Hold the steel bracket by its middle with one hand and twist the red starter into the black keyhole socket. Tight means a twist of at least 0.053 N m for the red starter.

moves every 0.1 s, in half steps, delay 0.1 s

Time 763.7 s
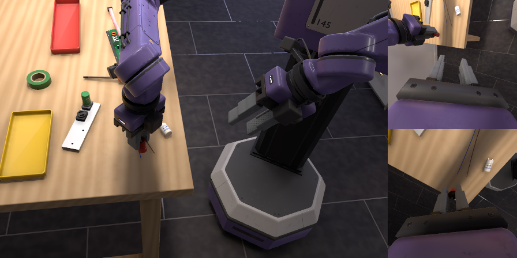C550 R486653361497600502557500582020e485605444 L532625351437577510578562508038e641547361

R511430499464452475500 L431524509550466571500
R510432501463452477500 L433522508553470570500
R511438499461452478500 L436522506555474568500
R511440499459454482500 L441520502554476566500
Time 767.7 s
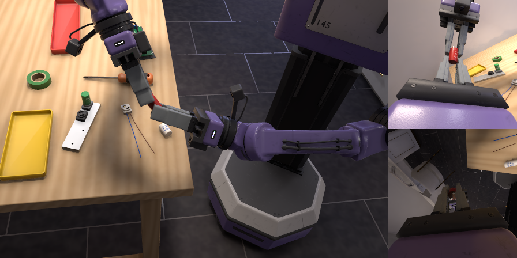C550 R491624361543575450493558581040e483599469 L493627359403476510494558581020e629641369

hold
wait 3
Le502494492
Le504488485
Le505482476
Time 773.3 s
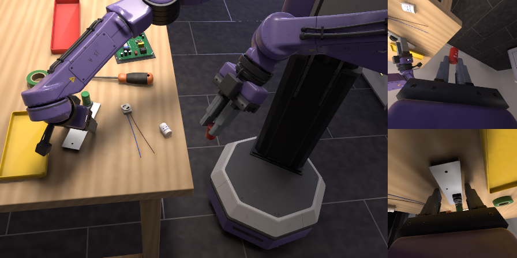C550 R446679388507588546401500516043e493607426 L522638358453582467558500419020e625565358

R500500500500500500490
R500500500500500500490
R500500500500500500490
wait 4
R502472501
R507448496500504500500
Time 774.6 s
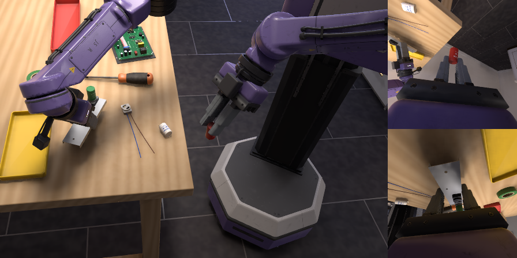C550 R453670384514589544405499531043e491602428 L522638358453582467558500419020e625565358

R639474416501582498500e502512499
R644476413501586498500
R645478411501588498500
R645478411501588498500 L496502499
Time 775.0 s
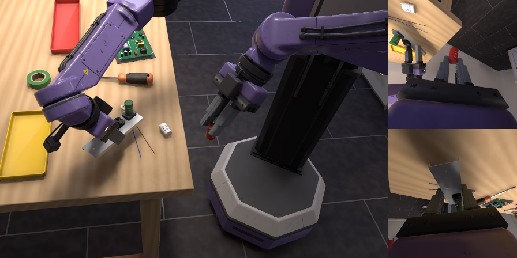C550 R474666371531589534426499568043e491604428 L522638358453582467558500419020e625565358

R643478408501588498500 L475512484500504500500
R641478408501586498500 L450524471500508500500
R632480411499582498500 L442536464500510500500
R619482420499576498500 L446542465
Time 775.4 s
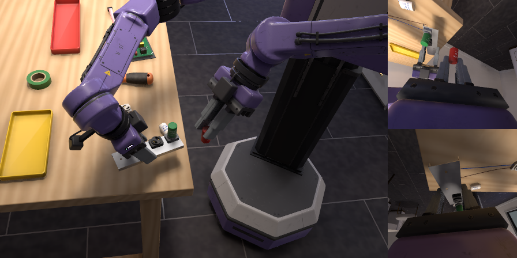C550 R495663358543589518462499593043e492610429 L517641355453582468556500417020e622570359

R591486439499560498500 L464544473
R564488458499542498500 L479538479
R536492475 L491530489
R520496487 L496518493
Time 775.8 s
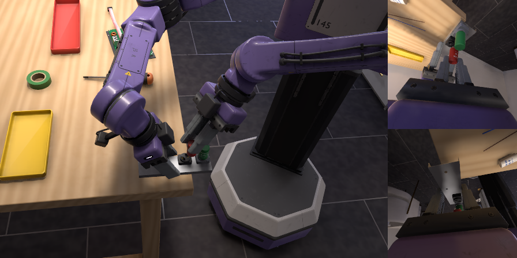C550 R507662350546588506488500599043e493615430 L513647351452582469554500416020e618576359

R510500495500504500500 L499512498
hold
hold
L500500500
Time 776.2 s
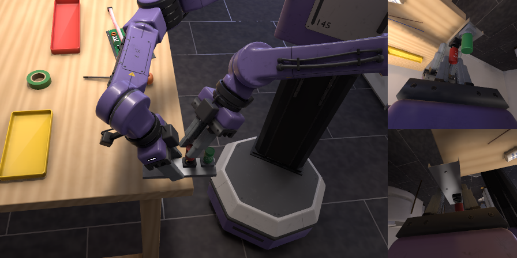C550 R508662349547588505490500599043e493615430 L512648351452582469554500416020e618577359

R500498500
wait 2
L502504501499506502507
L502506499499510502500
L502508499499510502500
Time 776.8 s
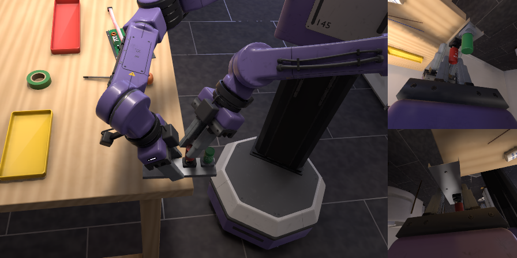C550 R508662349546588505490500599043e493615430 L512649351451582470553500415020e619577359

L501508498
R500500500 L501506498502498501500
L501504498500490500500
L502504499500484500500
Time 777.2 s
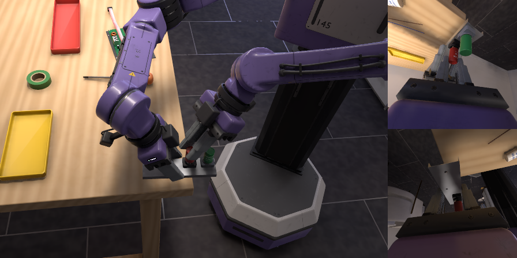C550 R508662349546588505490500599043e493615430 L512650350450581471552501414020e619578358

L502502499500480500500
L502502499500480500500
L502502499500480500500
L502502501500480500500
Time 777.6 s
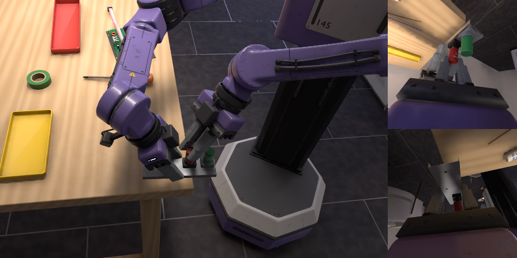C550 R508662349546589505490500599043e493615430 L513650350453581466560501420020e617577360

L502502501500482500500
L500502500500492500500
L500502500500502500500
L500502500500508500500
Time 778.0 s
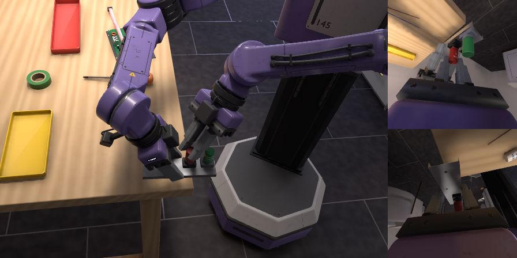C550 R508662349546589505490500599043e493615430 L513650350455581462565500424020e616577362

hold
hold
R502496501501500498500
hold
hold
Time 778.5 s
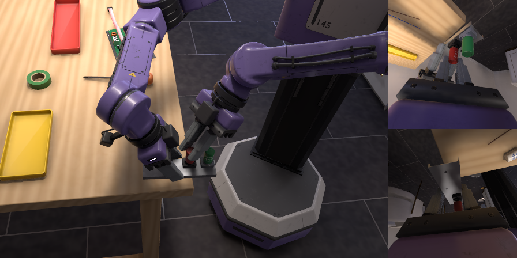C550 R508662349546589505490500599043e493615430 L513650350454581464563501422020e616577361

L499500502500516500500
L499496504500530500500
R500498500 L499498504500530500500
L499500502
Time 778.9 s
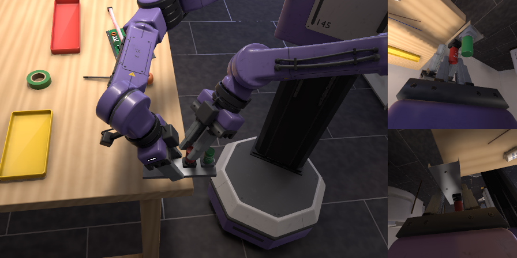C550 R508661349547588505490500600043e493615430 L513650350451581469555500416020e618577359

L499502502500504500500
R499500502 L499502502500494500507
L500502500500486500500
L501500498502482501500
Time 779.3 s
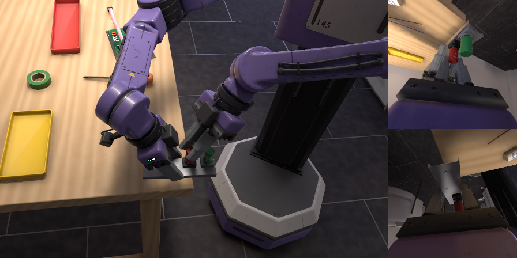C550 R508662349547588505490500599043e493615430 L512650351451581469555500416020e618577359

L502500499502480501500
L502498499500480500500
L502500499500480500500
L501500498500482500500
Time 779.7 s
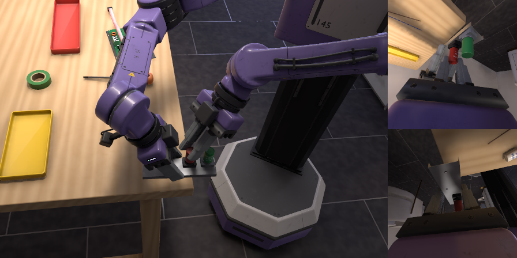C550 R508662349547588505489500599043e493615430 L513650350454582464563501422020e616577361

R500500500500502500500 L500500500500490500500
L500500500500502500500
hold
hold
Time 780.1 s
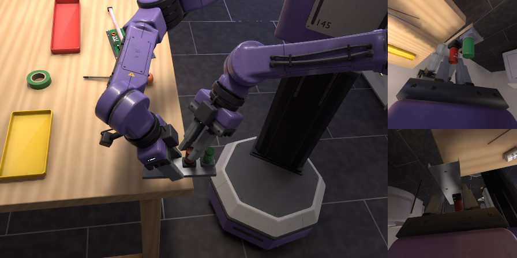C550 R508662349547588505490500600043e493615430 L513650350455582463564501423020e616577362

hold
hold
L500504500
hold
L500506500500504500500
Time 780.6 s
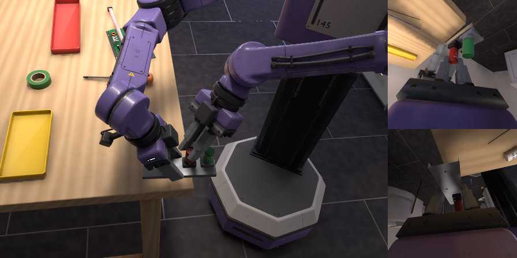C550 R508662349547588505490500600043e493615430 L513650350455582464564501423020e616577361

L500502500500508500500
L499502502500522500500
L499500502500534500500
L499500504500546500500
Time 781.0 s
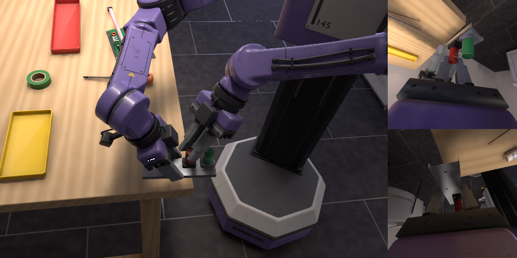C550 R508662349547588505490500600043e493615430 L512651350453582466559501419020e617578360

L499500504500550500500
L498500506500554500500
L498500506498554499500
L498500506498554499500
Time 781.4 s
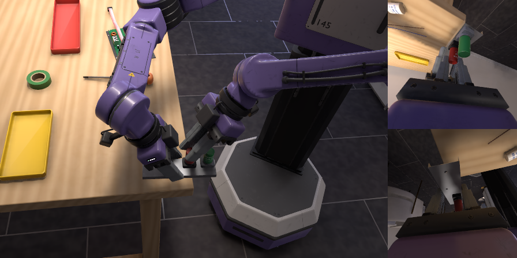C550 R508662349547588505490500600043e493615430 L512651351446582479536501407020e622580355

L498500506500552500500
L501500504500538500500e509502492
Re502506499 L501500502500524500500
L499500502
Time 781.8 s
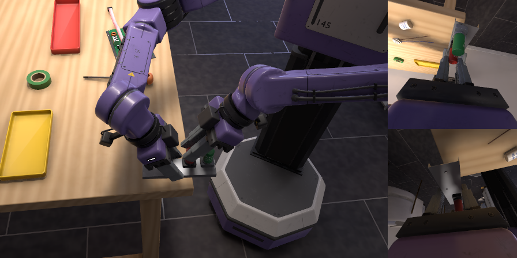C550 R508662349547588505490500600043e493615430 L512651351443582493512500401020e624583352

hold
L499500502
hold
hold
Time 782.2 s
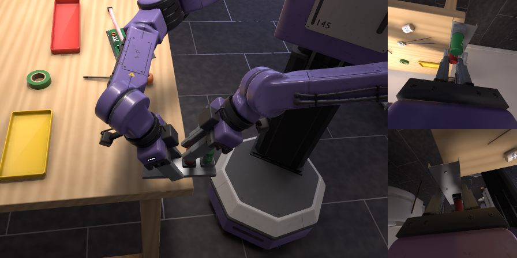C550 R508662349547588505490500600043e493616430 L512651352442582495509500400020e624582353

L502500501500500500510
L501500502500500500507
hold
L500500500
hold
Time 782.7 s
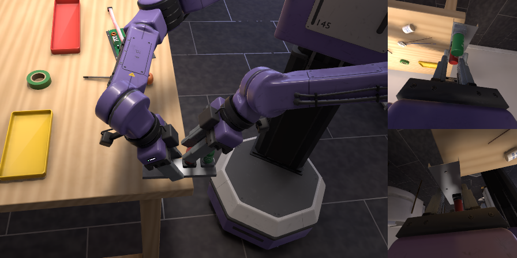C550 R508662349547588505490500600043e493616430 L512651352442582495509500400027e624582353

hold
L501498498500484500500
L501498496500468500500
L501498496499454502500e479458529
L502498494499446502500
L504498495499444502500
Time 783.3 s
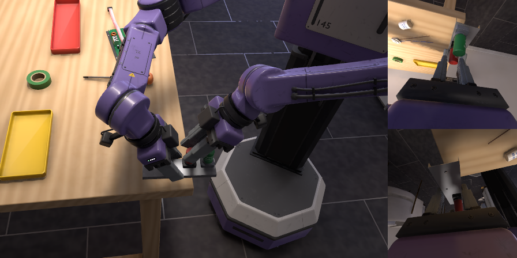C550 R508662349547588505490500600043e493616430 L512651351444582486524500403027e622577356

L504498495502444501500
L504498495502444501500
L504500495502446501500
L503500497500446500500e468506530
